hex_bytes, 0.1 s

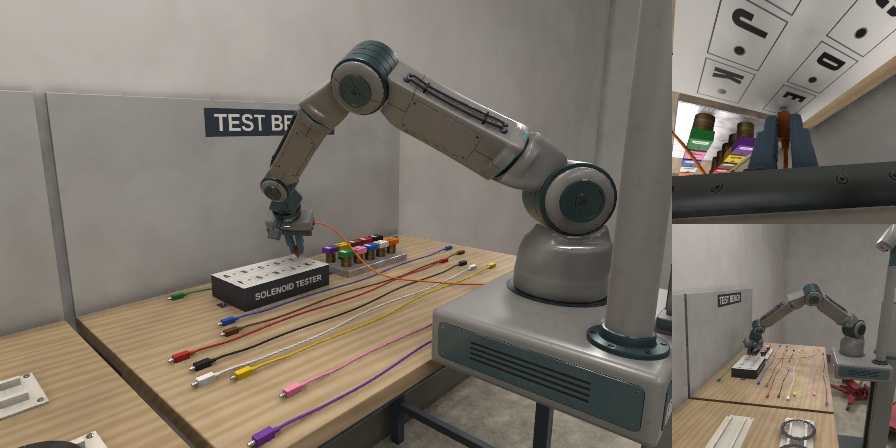R -105 293 1145, 10 83 56, -98 -1 19, 11. Base. Camera 377, 0 20 98, 100 1 0

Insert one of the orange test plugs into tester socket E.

81F80781F800800800FEF800800800
